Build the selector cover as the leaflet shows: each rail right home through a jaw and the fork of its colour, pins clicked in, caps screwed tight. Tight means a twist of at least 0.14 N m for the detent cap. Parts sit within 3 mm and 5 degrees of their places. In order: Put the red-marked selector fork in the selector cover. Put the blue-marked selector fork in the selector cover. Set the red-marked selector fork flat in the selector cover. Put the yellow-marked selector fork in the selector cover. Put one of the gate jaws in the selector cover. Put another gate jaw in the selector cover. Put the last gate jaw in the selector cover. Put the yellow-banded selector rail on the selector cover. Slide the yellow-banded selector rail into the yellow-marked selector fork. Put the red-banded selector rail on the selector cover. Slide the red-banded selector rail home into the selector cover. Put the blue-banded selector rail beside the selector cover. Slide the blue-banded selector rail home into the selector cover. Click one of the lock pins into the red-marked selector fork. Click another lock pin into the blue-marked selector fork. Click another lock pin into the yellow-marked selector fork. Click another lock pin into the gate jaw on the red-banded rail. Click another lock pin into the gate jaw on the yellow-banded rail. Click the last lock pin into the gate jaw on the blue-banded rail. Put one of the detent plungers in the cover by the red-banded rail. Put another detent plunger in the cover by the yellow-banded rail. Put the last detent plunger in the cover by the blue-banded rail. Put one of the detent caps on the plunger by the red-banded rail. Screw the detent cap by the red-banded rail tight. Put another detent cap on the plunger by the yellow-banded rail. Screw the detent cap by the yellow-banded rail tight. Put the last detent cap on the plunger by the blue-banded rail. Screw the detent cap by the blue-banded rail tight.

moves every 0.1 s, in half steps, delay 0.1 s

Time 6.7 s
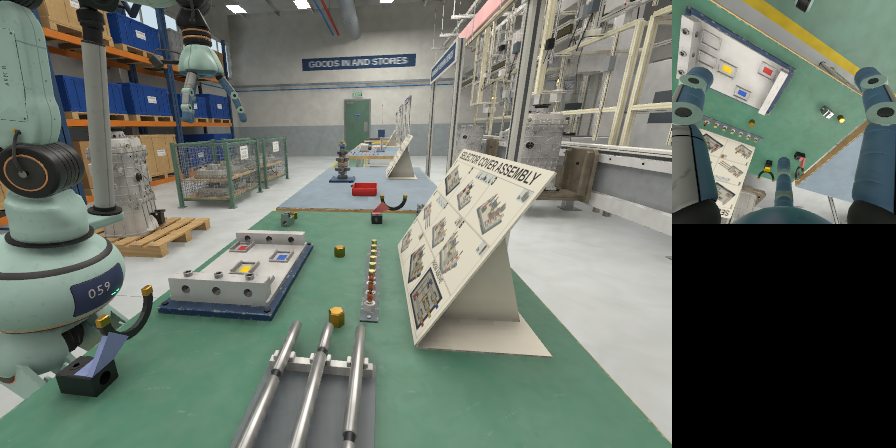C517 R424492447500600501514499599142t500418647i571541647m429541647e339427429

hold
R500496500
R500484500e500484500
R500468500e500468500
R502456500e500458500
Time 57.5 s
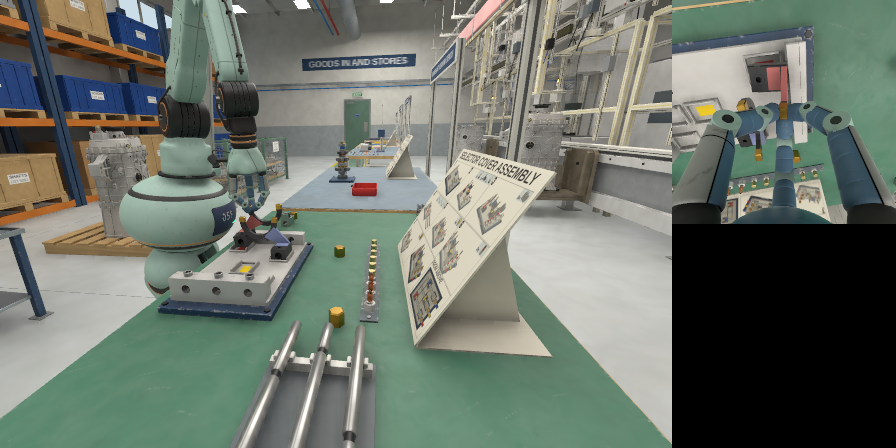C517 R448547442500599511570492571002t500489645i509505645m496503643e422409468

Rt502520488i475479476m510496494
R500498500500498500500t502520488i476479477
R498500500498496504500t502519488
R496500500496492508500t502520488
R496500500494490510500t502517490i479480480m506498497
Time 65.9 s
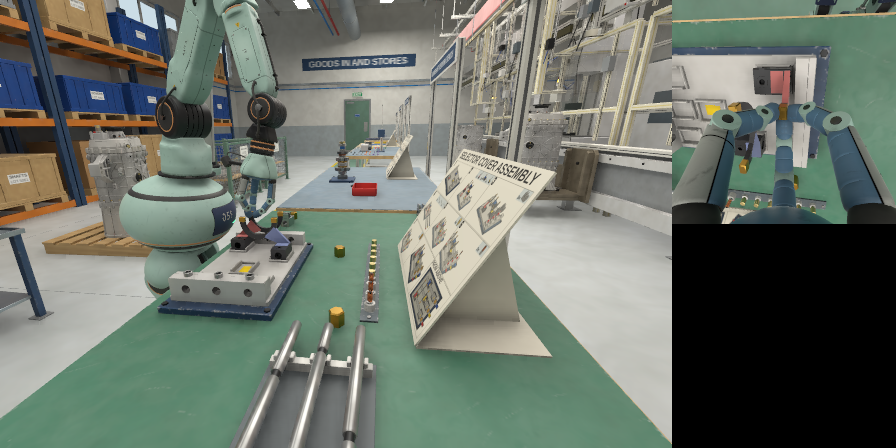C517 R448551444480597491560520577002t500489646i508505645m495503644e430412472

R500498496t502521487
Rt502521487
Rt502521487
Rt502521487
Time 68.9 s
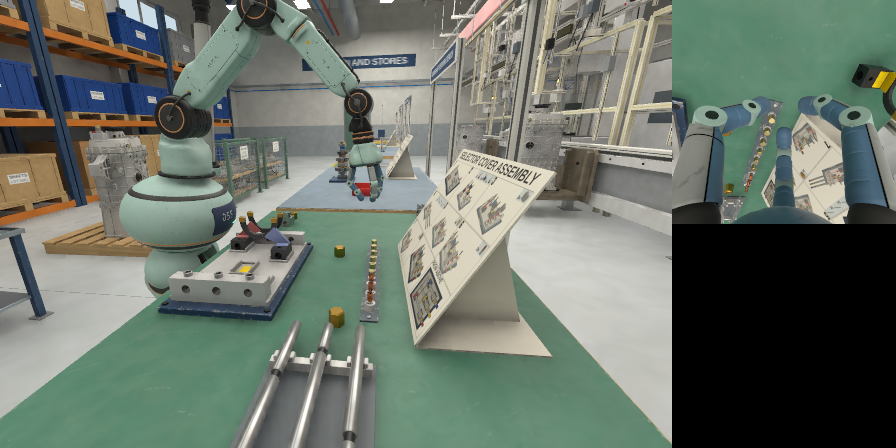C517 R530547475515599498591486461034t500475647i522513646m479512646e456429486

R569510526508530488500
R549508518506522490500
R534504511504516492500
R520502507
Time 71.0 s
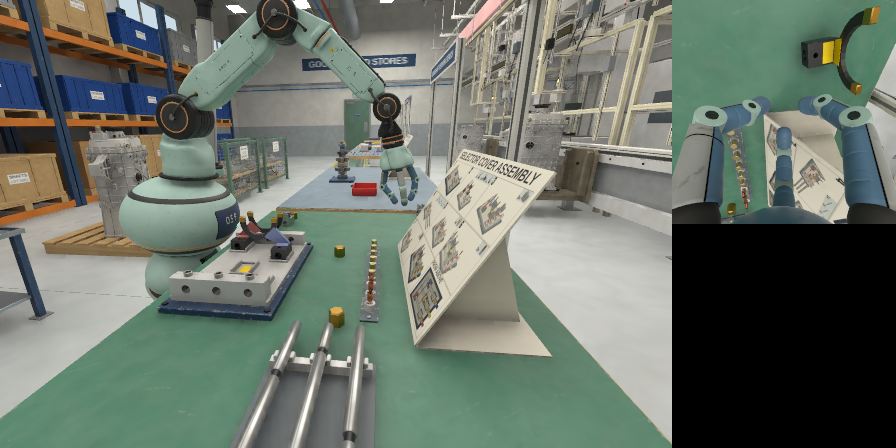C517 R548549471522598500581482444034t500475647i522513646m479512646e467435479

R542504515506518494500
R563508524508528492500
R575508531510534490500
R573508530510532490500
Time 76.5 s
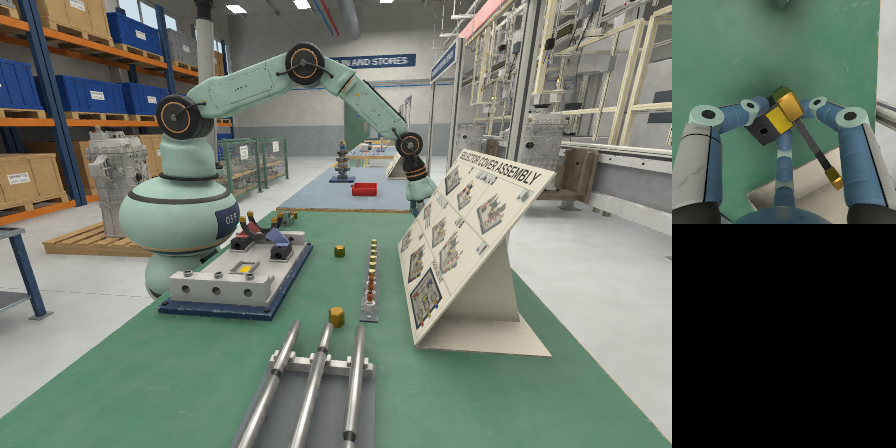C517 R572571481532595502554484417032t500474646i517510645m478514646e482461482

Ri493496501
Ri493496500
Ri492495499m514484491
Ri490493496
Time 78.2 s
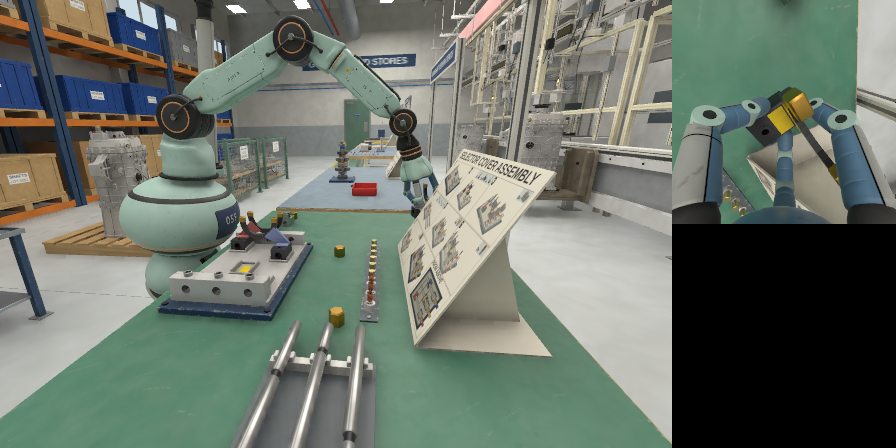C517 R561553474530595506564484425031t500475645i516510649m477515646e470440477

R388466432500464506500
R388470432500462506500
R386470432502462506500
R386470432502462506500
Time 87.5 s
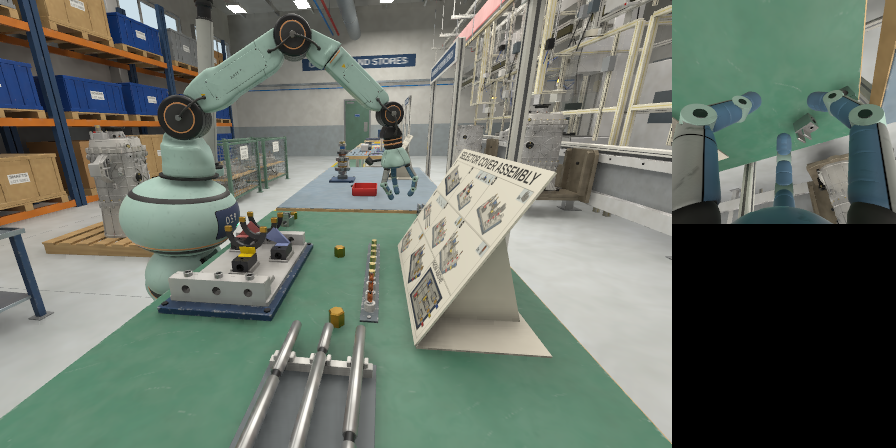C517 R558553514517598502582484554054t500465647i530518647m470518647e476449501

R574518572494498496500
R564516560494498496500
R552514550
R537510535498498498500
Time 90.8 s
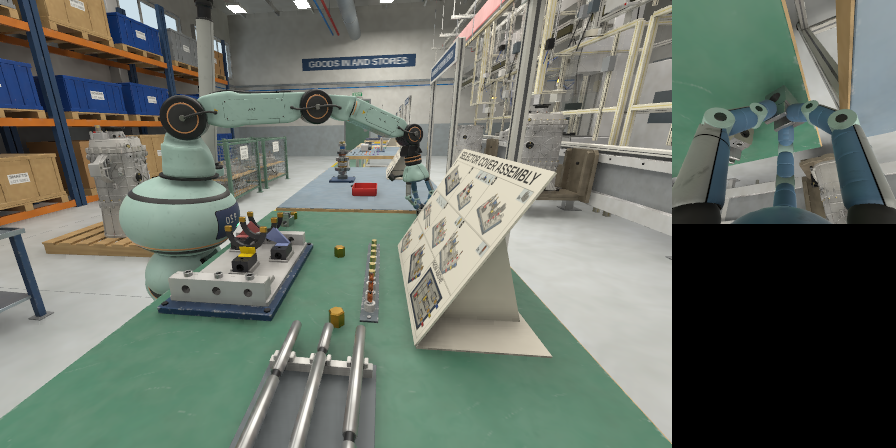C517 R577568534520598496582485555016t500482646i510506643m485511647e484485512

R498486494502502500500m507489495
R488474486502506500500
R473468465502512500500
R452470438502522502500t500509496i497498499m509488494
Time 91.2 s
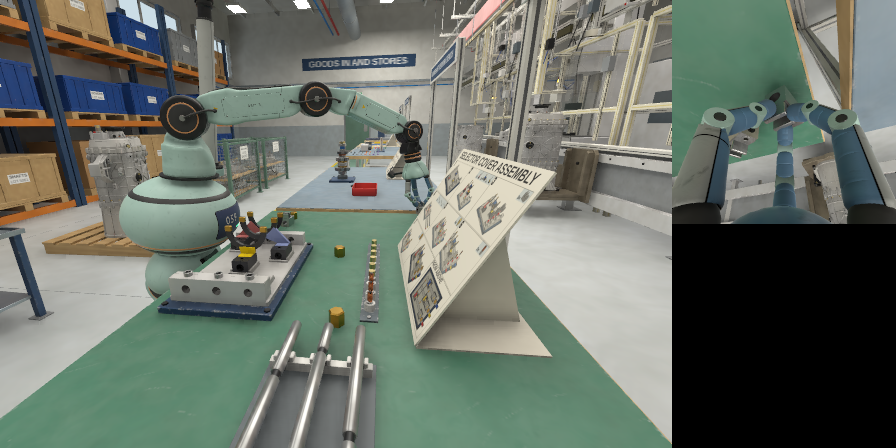C517 R574564530520598496585484551016t500482646i510506643m484511647e483474510

R433474414504530504500t500510496i496498498m510487493
R421478399506534504500t500511495i495497497m511487492
R416482391506538504500
R414482391504538506500i496498498
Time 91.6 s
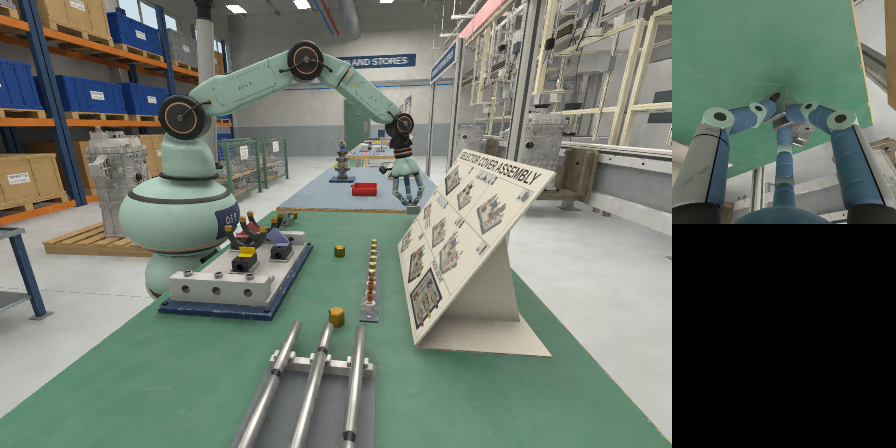C517 R558559509517598496595485527015t500482646i509505643m484510647e476450499

R414482391504538506500
R414484389504540506500
R416484391502538506500
R416482389502540506500m510486493
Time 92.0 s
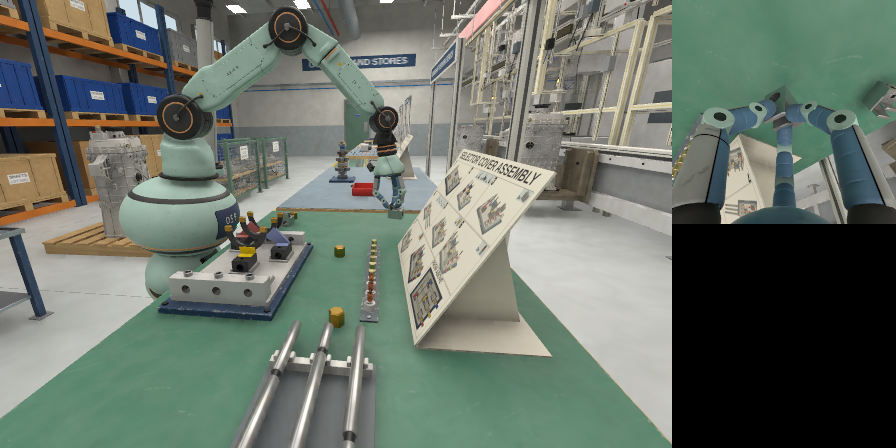C517 R540556485513599494599487498015t500482646i509505643m484510646e468435487

R418482391502540506500
R416484391502538506500
R416484391500538506500i498498499
R414484389500540506500
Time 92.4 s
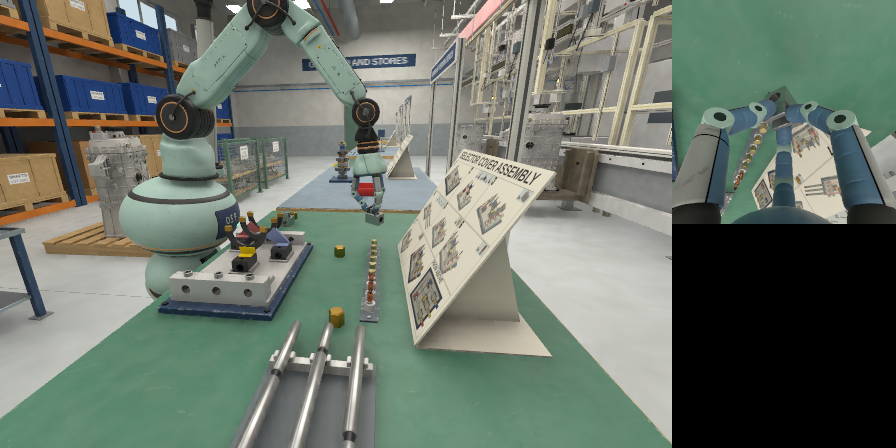C517 R521553461508599493595491469015t500482646i509505643m484509647e459426476

R416484391500540506500
R416484391500540504500
R416482389498538504500
R418482391498538504500
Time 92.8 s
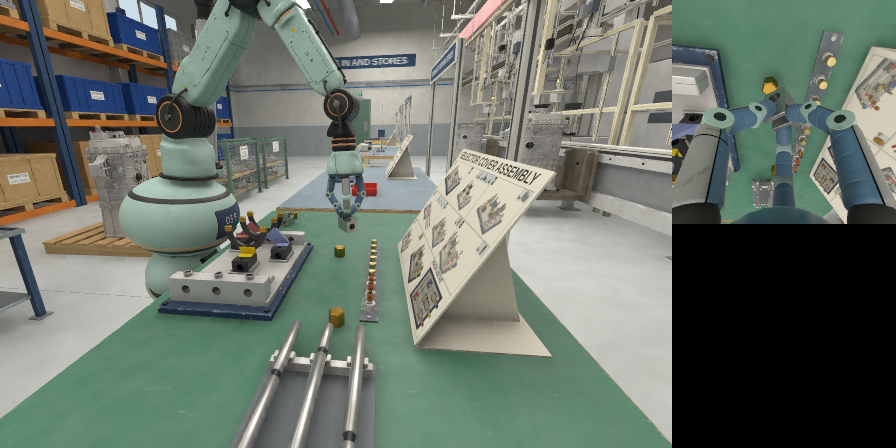C517 R503549438503600492582493443016t500482646i509505643m484509647e450421465

R416482389498540506500
R416484389498540506500
R416484389496538504500
R420484393496538504500i499498499
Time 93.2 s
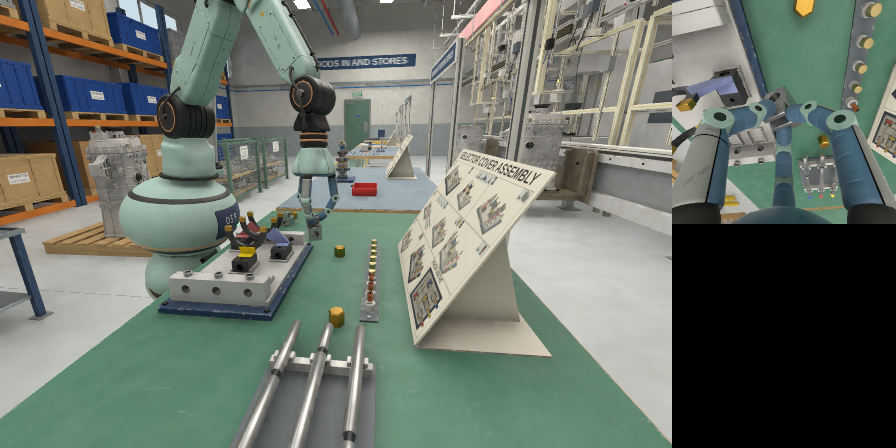C517 R485546414498600491562494422016t500482646i509505643m484509647e442418455

R423490399496536504500
R431504408496532504500
R446520428496524504500
R464538449496516502500
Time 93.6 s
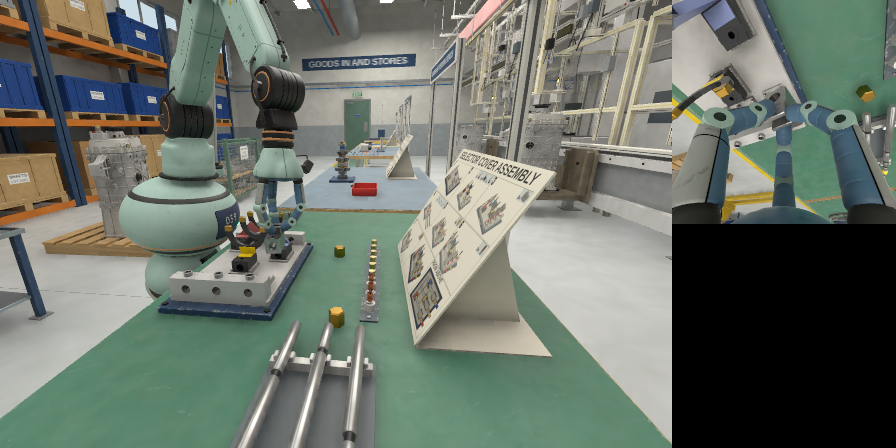C517 R470547394494599490542494410016t500482646i509505643m484509647e437420446

R481544473498510502500
R492538488
R498522496
R500508500498500500500
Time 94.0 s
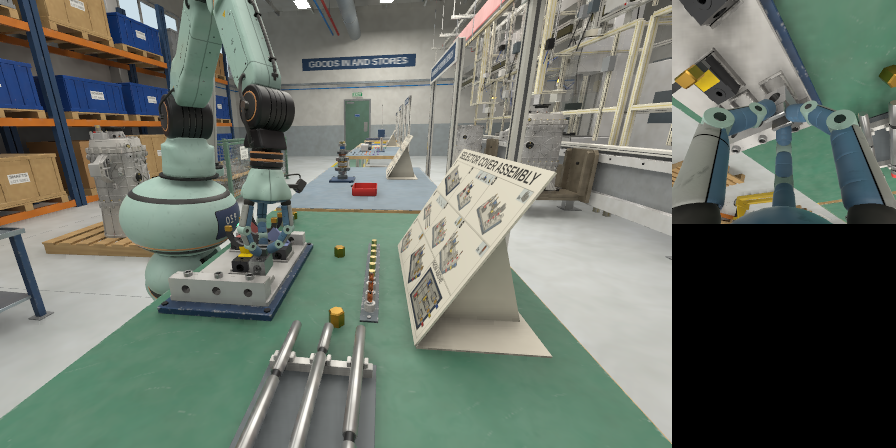C517 R467555391493599490538493408016t500482646i509505643m484509647e439425440

hold
Ri500498499
hold
R498500502
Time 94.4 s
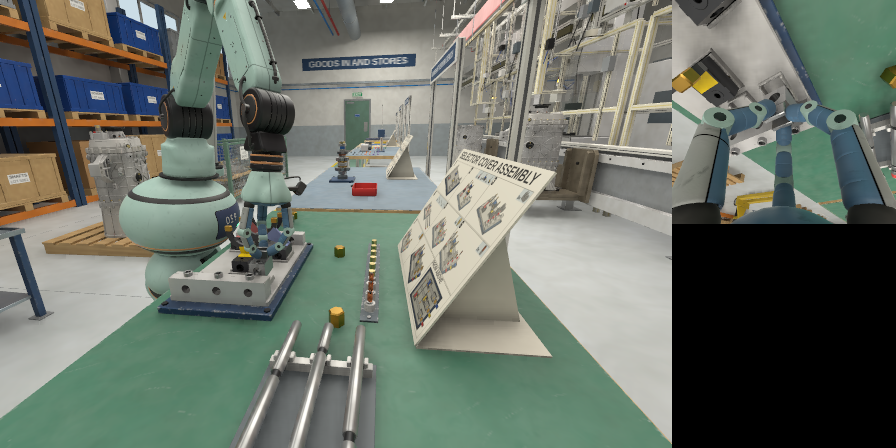C517 R467555391493599489538493408016t500482646i509505643m484509647e440425440

R496502502504498498500
R496506504506498498500
R496506504506500498500
R496506502504500498500
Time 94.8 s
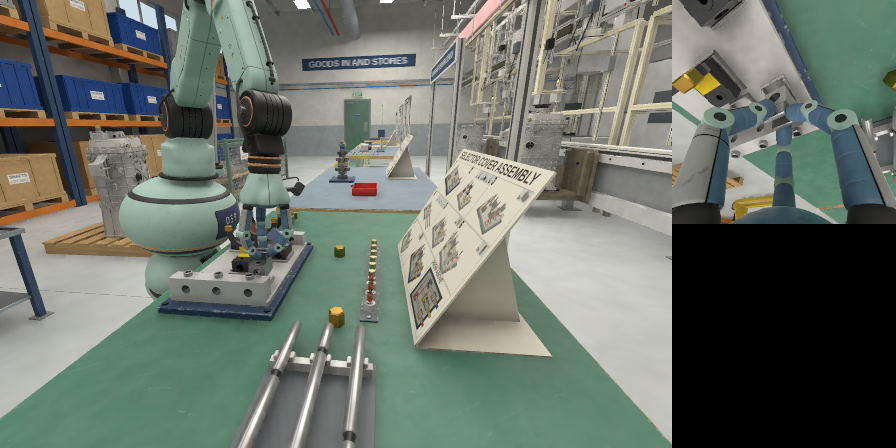C517 R467556391494600493539496408016t500482646i510505643m484509647e439426439

R498508500
R500510500
R500508500t499512494i500499500
R500508500
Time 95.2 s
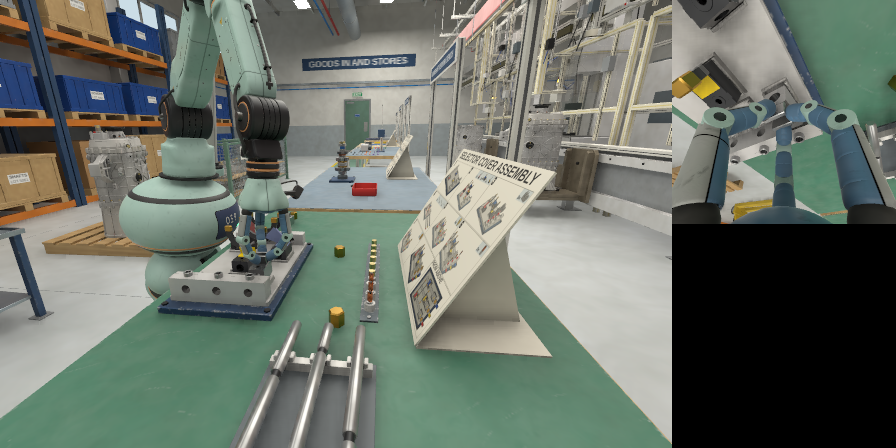C517 R466559391495600494539496408016t500482646i510505643m484509647e440427438

R500508502
R500506502
R500504500
R500504498
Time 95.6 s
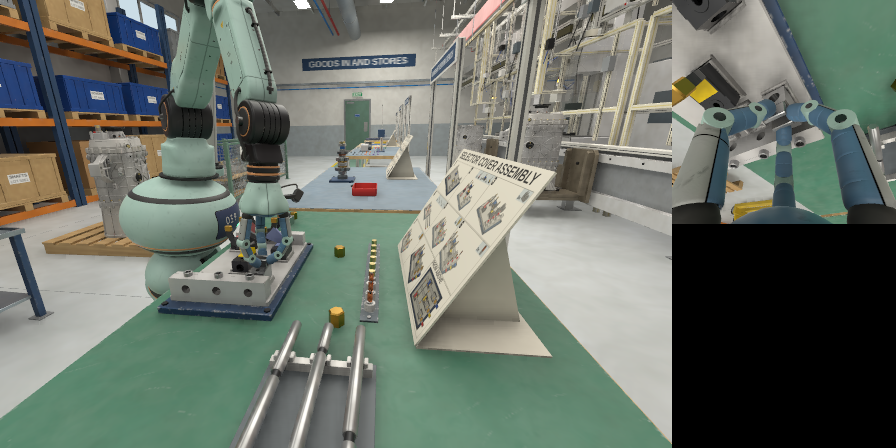C517 R466560392495600494539496408016t500482646i510505643m484509647e440428437

R500502496
R498500498498500500500
R500500502494500502500
R502502506490500502500
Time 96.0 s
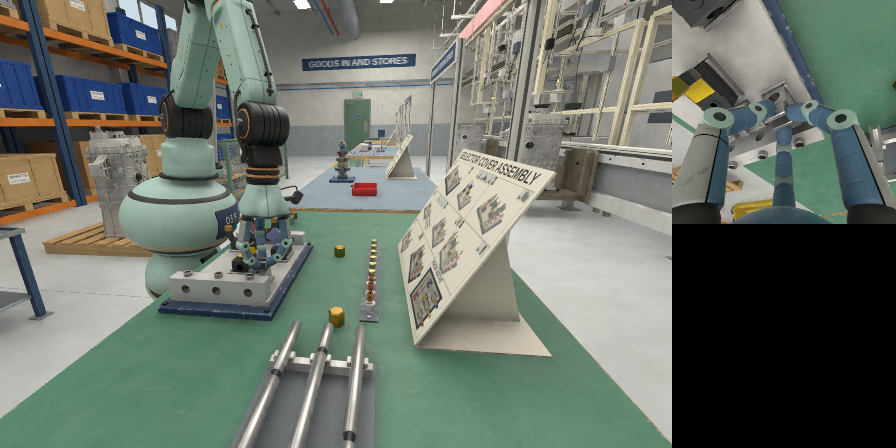C517 R466561391494599492539495408016t500482646i510505643m484509647e441428437

R502504506488500502500
R500502506490500502500
hold
hold
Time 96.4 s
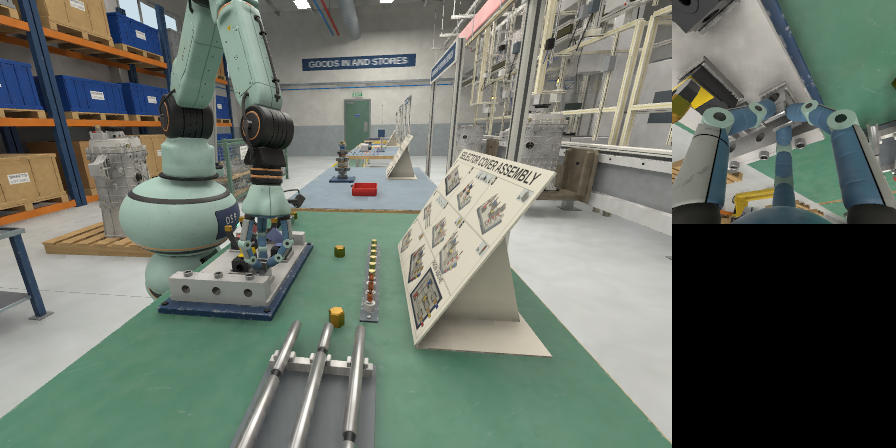C517 R466562392493599485539489409016t500482646i510505643m484509647e442428439

hold
Ri501498500
R500500500t499509496m509491495
Rt500503499i500499500m503497499
Rt500499500i501501500m499500500
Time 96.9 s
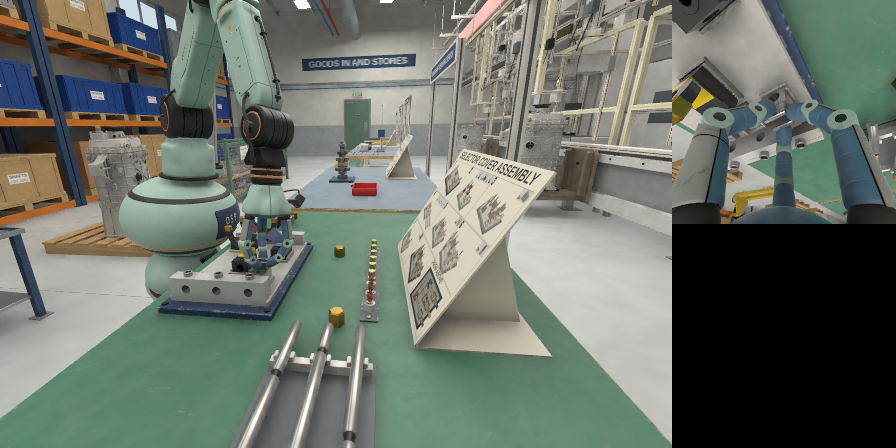C517 R466562392493599485539489408017t500481646i510505644m484509647e442428439

Rt500497500i502502500m497501500
Rt500496499i504503500m496502499
hold
Rt500499500i504502501
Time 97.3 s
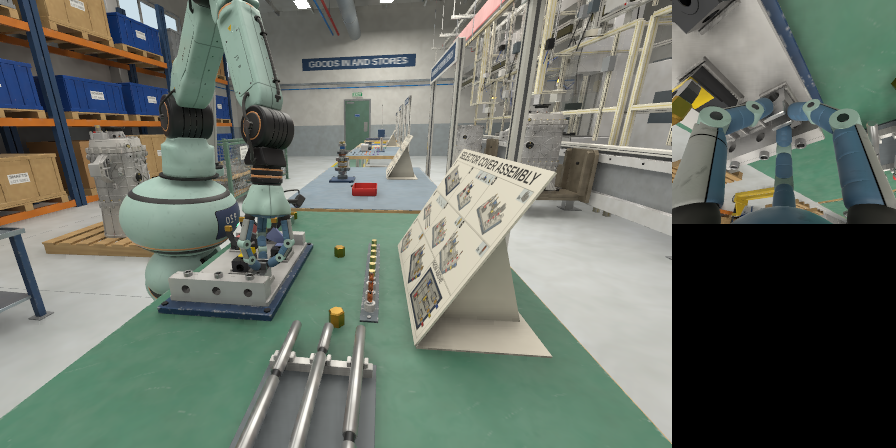C517 R466562392493599485539489409024t500477646i513507644m481511647e442428439

Ri505503502
R500496500t500500501i505503502
R502480500t500499500i504503502
R502460500i503502501
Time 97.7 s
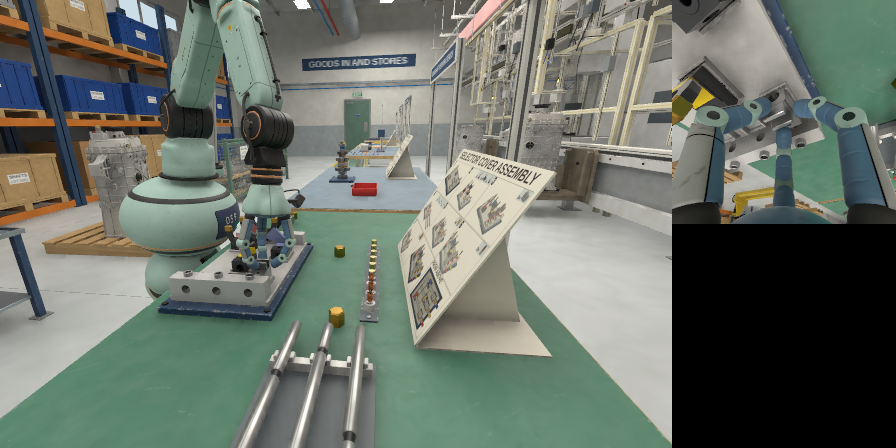C517 R466561392493599485539489409030t500477647i518510645m479512646e441427440

R502434502500498500500
R502414510500494500500
R503412540502482502500
R506420574506466506500
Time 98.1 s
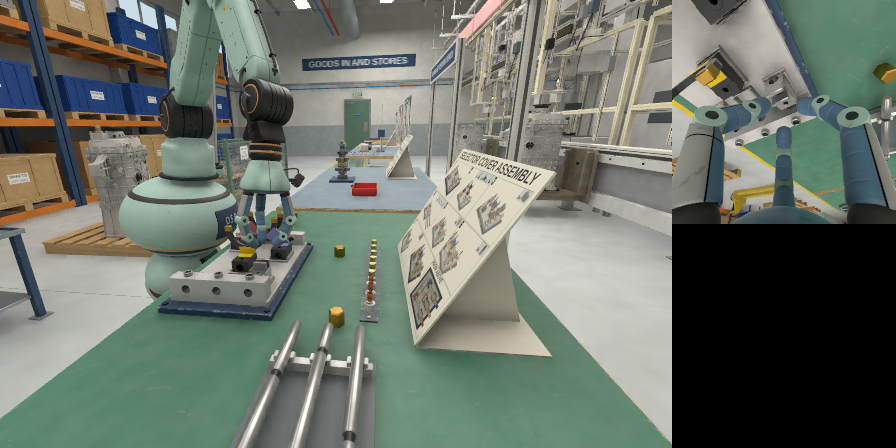C517 R467546394494599485542489410032t500476646i520512646m479512646e434416450

R511452604508452506500
R512486622510444506500
R512504630510440506500
R512510628510440506500
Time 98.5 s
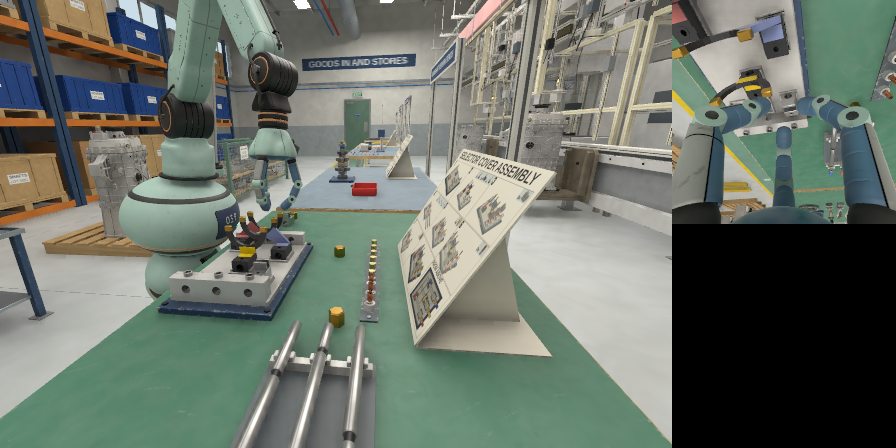C517 R469537417495599488572495431032t500476646i521512646m479512646e430409464

R512512628510440506500
R512512628510440504500
R510512632510438502500
R510512632510438502500
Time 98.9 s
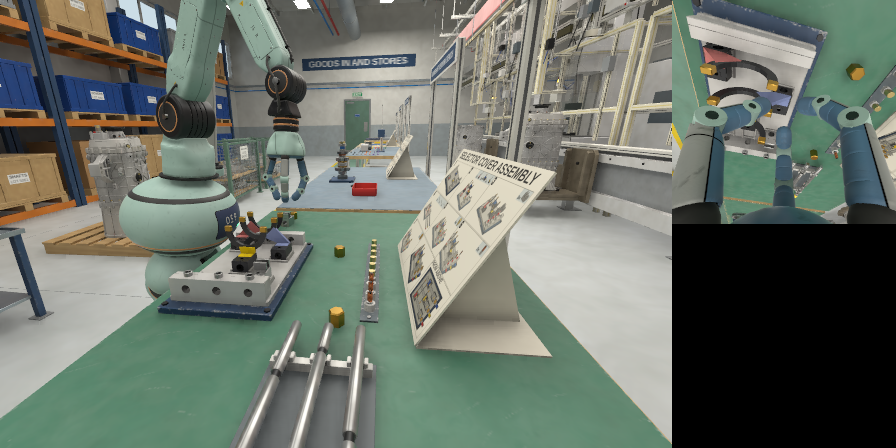C517 R471539445496599491595501469032t500476646i521512646m479512646e429406475

R512512632510438504500
R512512632508438502500
R512512632508438500500
R510512632510438502500
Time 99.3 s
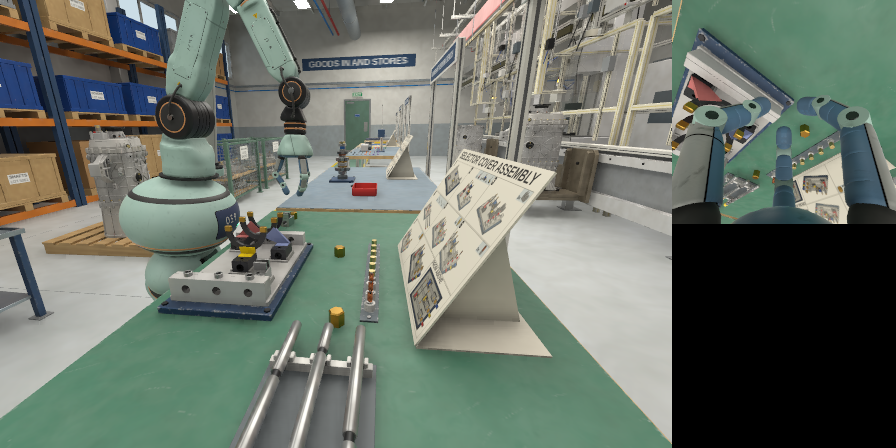C517 R473542474497600493599504515032t500476646i521512646m479512646e430405484

R512512626510442502500
R512516620508444500500
R509524604508450498500
R507534590508458500500
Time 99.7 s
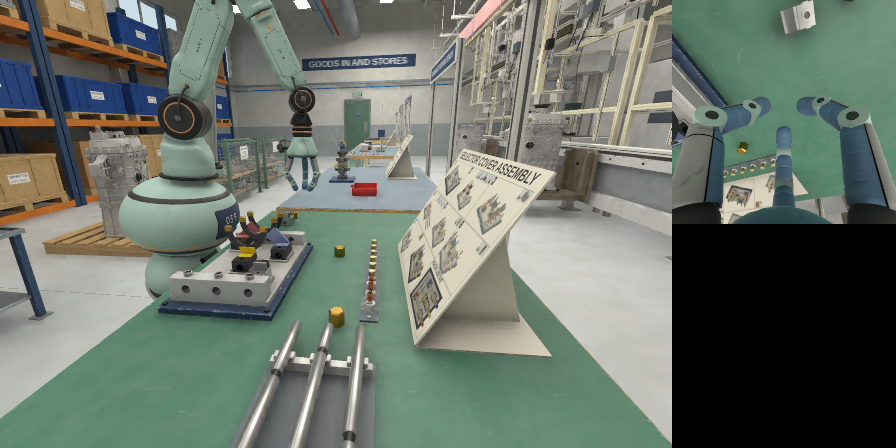C517 R475544500498600497584503555032t500476646i521512646m479512646e434408493

R506542566506470500500
R505546542504480500500
R501540522
R500532510502496498500
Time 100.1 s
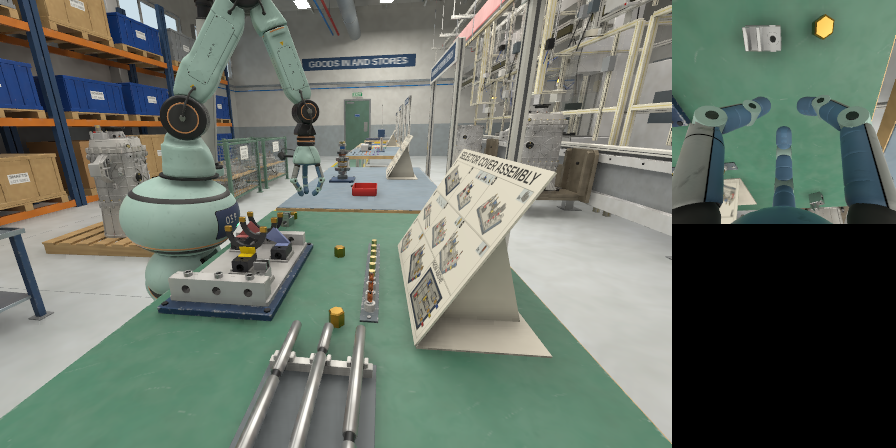C517 R476553512498600499571502570032t500476646i521512646m479512646e443413499

R500516502
hold
hold
B499500500
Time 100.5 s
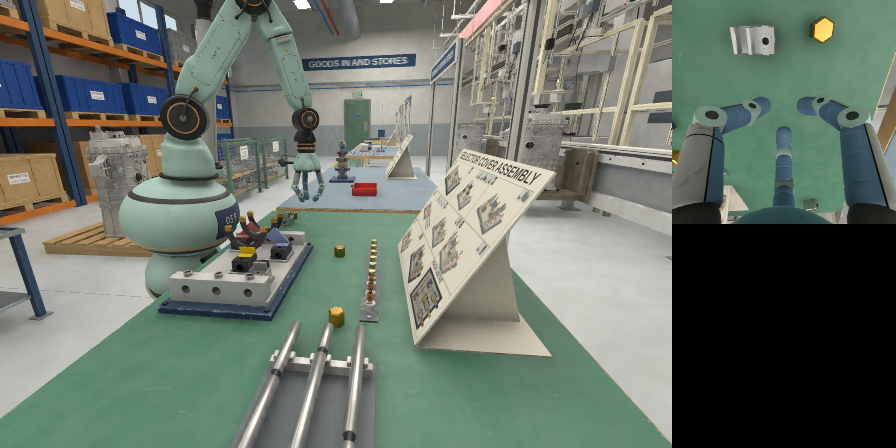C517 R476556513499600500570501571032t500476646i521512646m479512646e444414499

B492495500
B479487500
B467480499
B464478499
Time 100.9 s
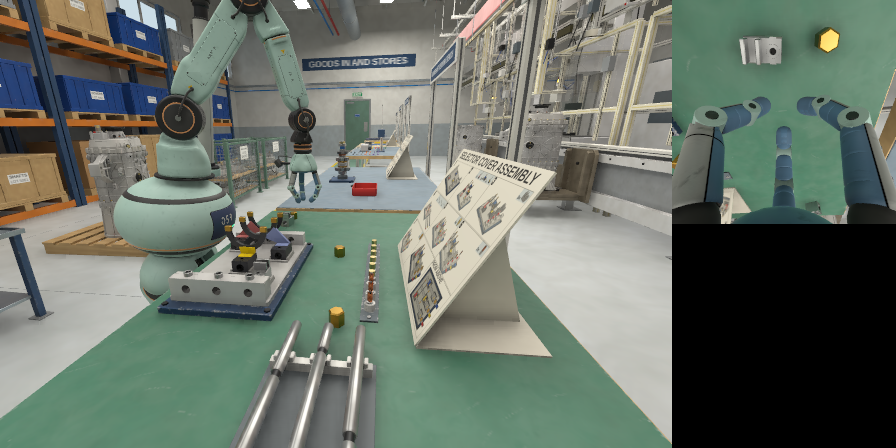C517 R468556509499600500570501571032t500476646i521512646m479512646e436414496

B469481500
B482490500
R508504502500500502500
hold
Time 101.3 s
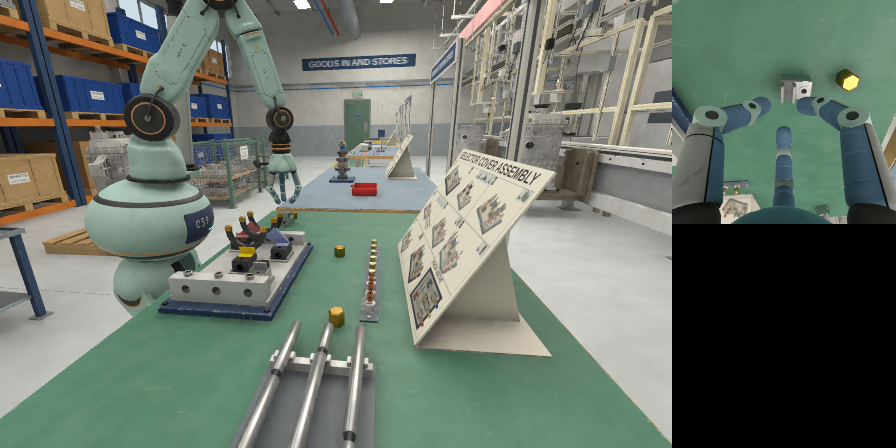C517 R457556505499600500570500571032t500476646i521512646m479512646e426414492

hold
hold
hold
hold
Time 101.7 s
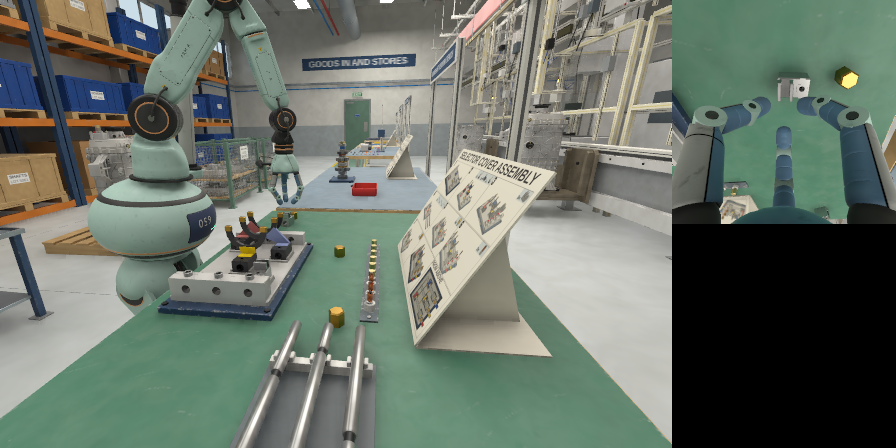C517 R458556505499600500570501571032t500476646i521512646m479512646e427414492

hold
R500518502500504500500t500495500i505503500m496503500
R498534502500506498500
R500544502500506498500
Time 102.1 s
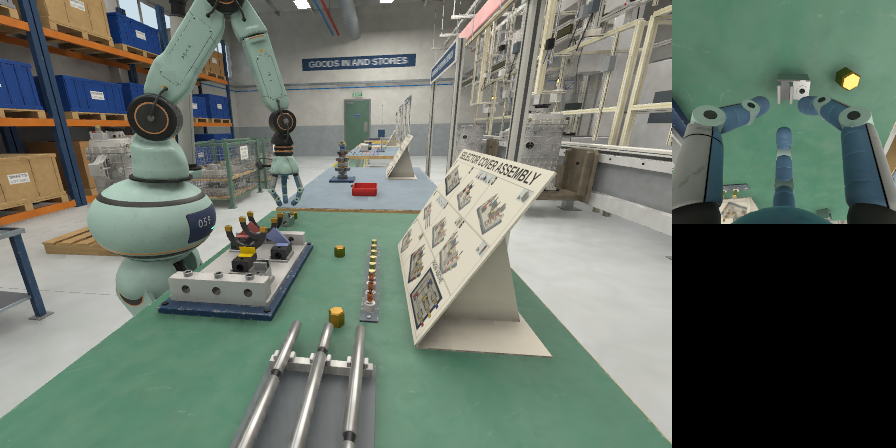C517 R458560505499600500572501569039t500472646i524514646m477514646e430417493

R500542502
R500534500
R498524500
R500512500
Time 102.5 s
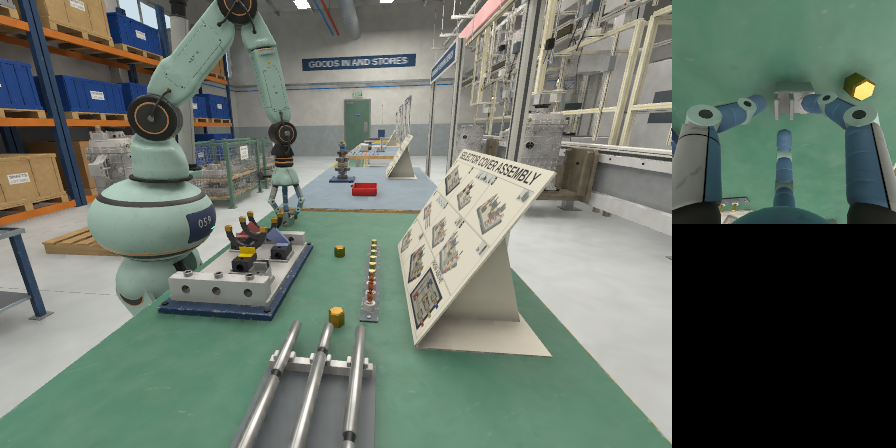C517 R458567505500600500573500568042t500471646i525515646m475515646e436422495

hold
R500500500
hold
Rt500505500i495497500m505497500
Rt500512500i490494500m510494500
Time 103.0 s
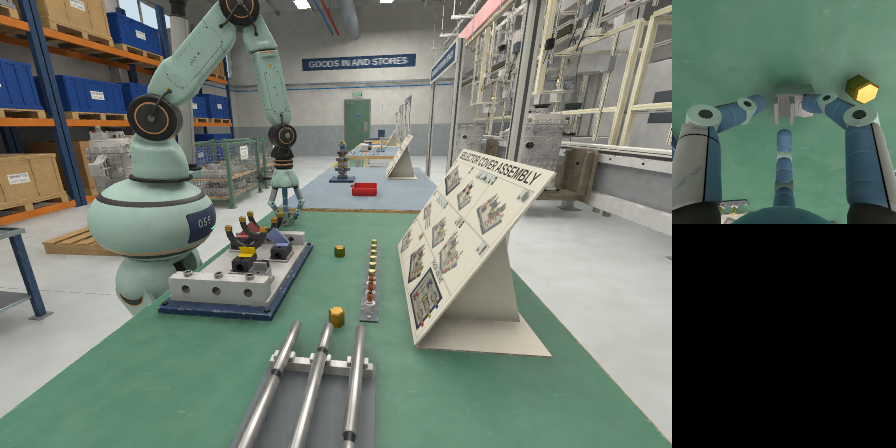C517 R458568505500600500573500568040t500472646i525514646m476514646e437422495

Rt500512500i490494500m510494500
Rt500510500i490494500m509494500
Rt500502498i497498498m503498498
Rt500504496i493495495m505497496
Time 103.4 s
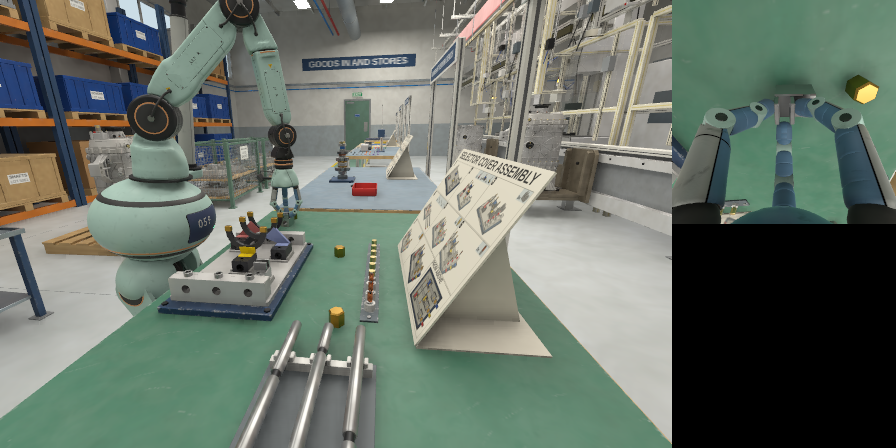C517 R458568505500600500573500568020t500481647i517510648m487508646e437422495

Rt500508495i489493493m508495494
Ri490493494m507496496
Rt500509497i490492495
Ri490491494m506497497
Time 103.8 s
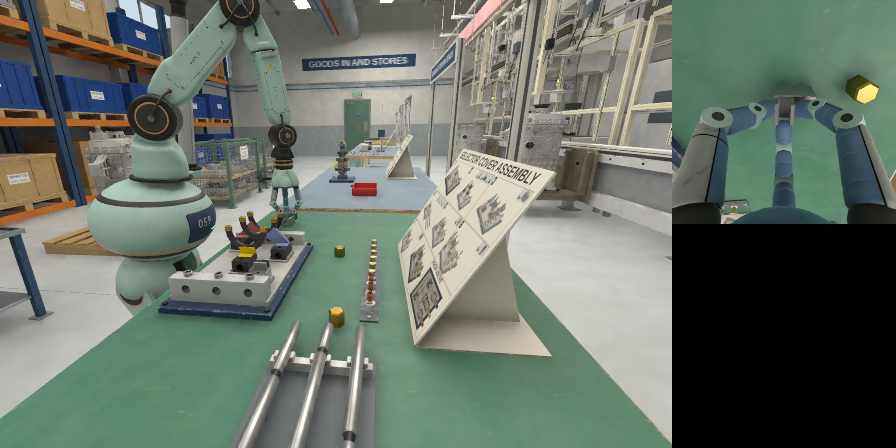C517 R458568505500600500573500568017t500482646i515510646m489506644e437422495

Rt500509496
hold
R500498500
R500496500
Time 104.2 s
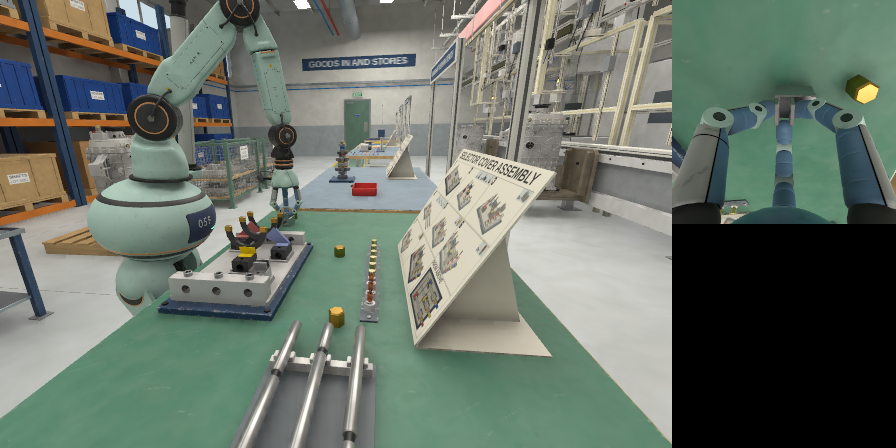C517 R458568505500600500573500568017t500482646i515510646m489507644e437422495

R500490500i490490494m506496497
R500474500
R500452498
R500426490500508500500
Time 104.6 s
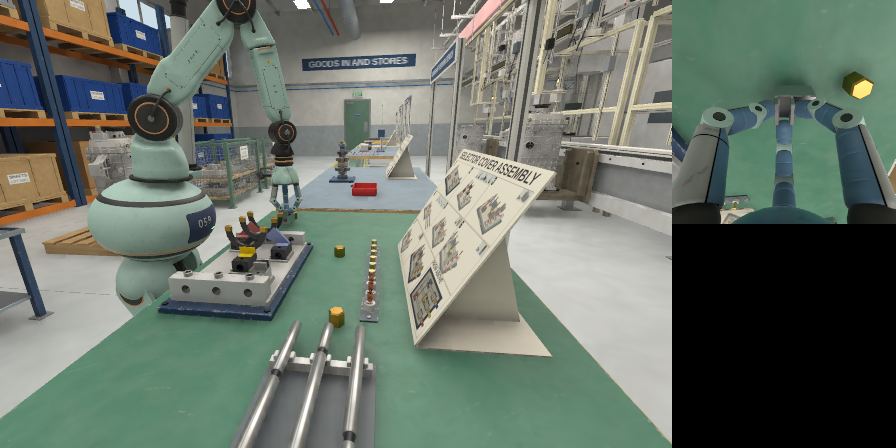C517 R458562505500600500573500568017t500482646i516510646m489506644e432418494

R499408474500520500500
R496406440502544500500i490489493
R491416408502570500500
R490440382502590502500
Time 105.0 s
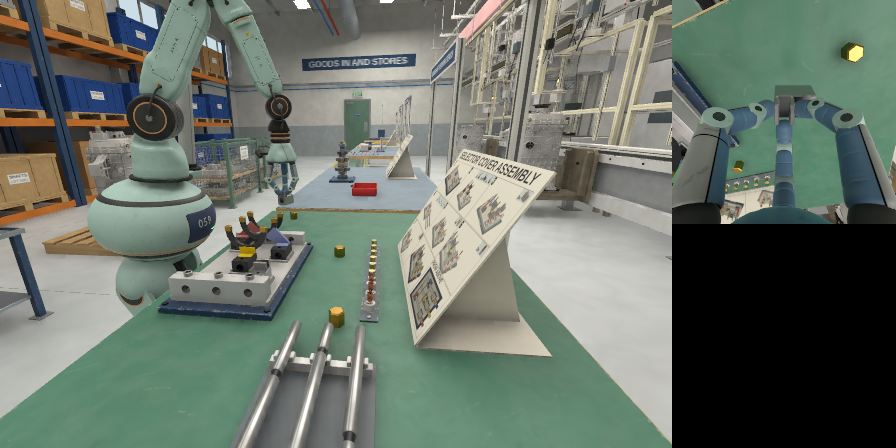C517 R457543494501600501591499542016t500482646i516510646m490506644e414406484

R488460368502600502500
R488472366502602504500
R489472364502604504500
R489472364500606504500
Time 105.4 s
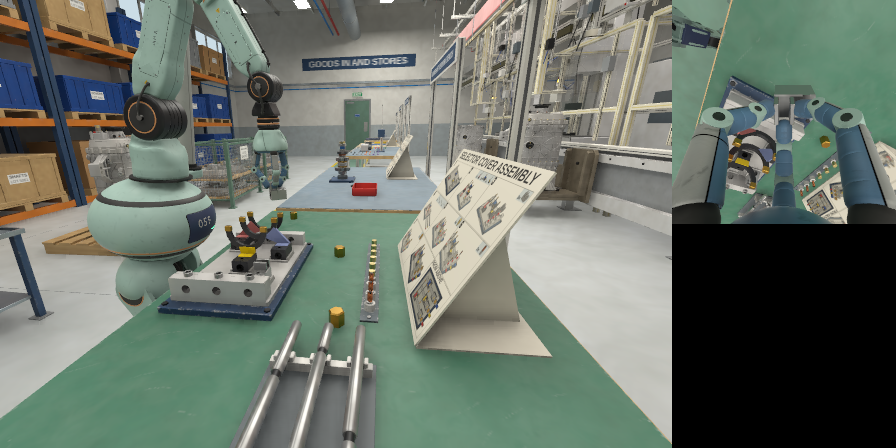C517 R455536465500600505595501468016t500482646i516510646m490506644e406403474

R487472363500604504500
R487472363500604506500
R489472360500606506500i490488493m505497497
R489474360500606508500
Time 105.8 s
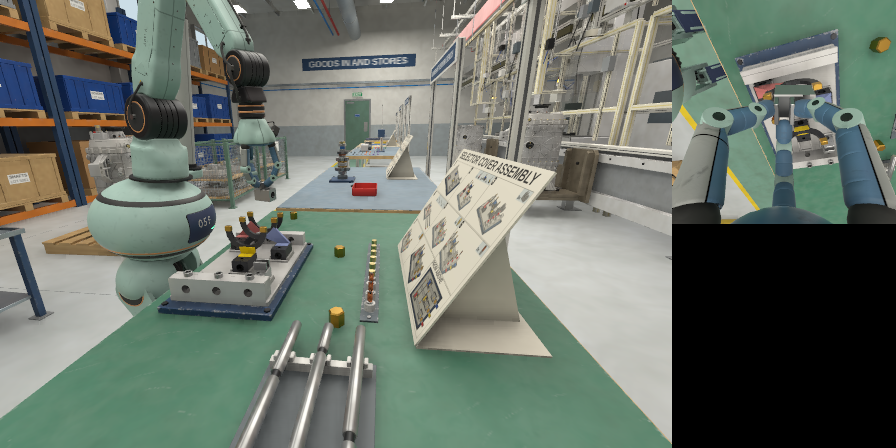C517 R453530436501600507545505411016t500482646i516509646m490506644e404404466

R489474364502604508500
R487476361502604508500
R487486363500602508500
R488526380500590508500
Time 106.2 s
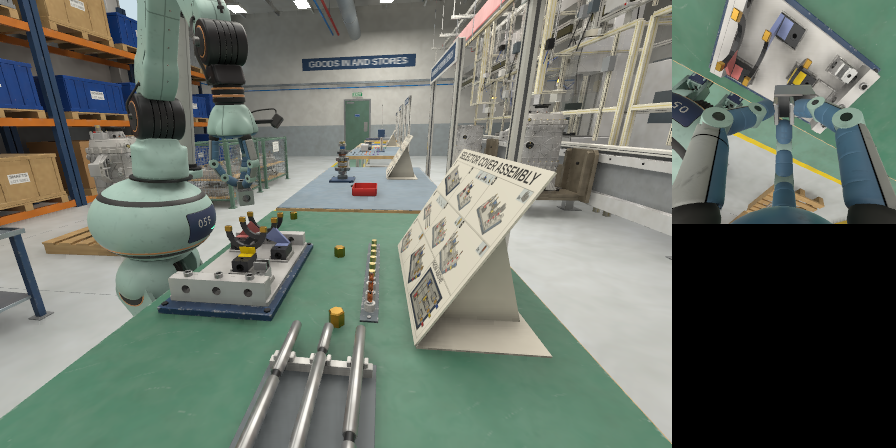C517 R450525407501600509470509405016t500482646i516509646m490506643e407408453

R491568406500570506500t500510496m504497498
R494592442498544504500
R497598476498518502500
R498586498
